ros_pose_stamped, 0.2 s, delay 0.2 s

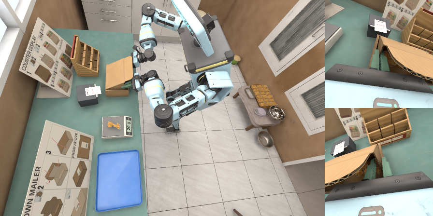R 565 -98 104, 90 -1 -44, -5 -100 -7, 18. L 565 101 105, 89 1 -45, 5 -100 8, 2. Base. Camera 553 722 987, -22 -44 -87, -97 13 18
right_pose: {position: {x: 0.5653, y: -0.0979, z: 0.1039}, orientation: {x: -0.849, y: 0.038, z: -0.527, w: 0.017}}
right_gripper: {position: 0.0184}
left_pose: {position: {x: 0.5648, y: 0.1013, z: 0.1051}, orientation: {x: 0.852, y: 0.042, z: 0.522, w: 0.020}}
left_gripper: {position: 0.0025}
base: {forward: 0.0000, left: 0.0000, turn_left: 0.000}

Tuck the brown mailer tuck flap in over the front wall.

right_pose: {position: {x: 0.5652, y: -0.0979, z: 0.1039}, orientation: {x: -0.849, y: 0.038, z: -0.527, w: 0.016}}
left_pose: {position: {x: 0.5646, y: 0.1014, z: 0.1046}, orientation: {x: 0.851, y: 0.043, z: 0.522, w: 0.021}}
left_gripper: {position: 0.0185}
